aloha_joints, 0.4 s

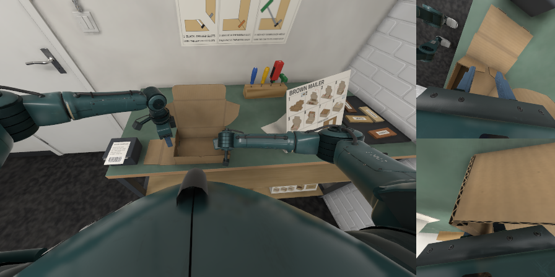R joints 59 28 -94 94 24 -76 77, 510 -130 26, 54 -17 -82, 0 98 -21, 24. L joints 85 31 -105 88 86 -73 -16, 489 136 110, 0 0 -100, 97 25 0, 46. Torso joints 463. Base. Head -4 51. Camera 104 -6 585, 62 -5 -78, -8 -100 0
[1.480, 0.534, -1.824, 1.542, 1.497, -1.272, -0.286, 0.41, 1.023, 0.497, -1.648, 1.649, 0.421, -1.332, 1.347, 0.22, 0.463, 0.000, 0.000, 0.000, -0.078, 0.899]

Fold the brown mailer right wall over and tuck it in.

[1.452, 0.596, -1.821, 1.534, 1.480, -1.254, 0.069, 0.20, 1.029, 0.583, -1.678, 1.685, 0.389, -1.281, 1.362, 0.22, 0.464, 0.000, 0.000, 0.000, -0.078, 0.898]
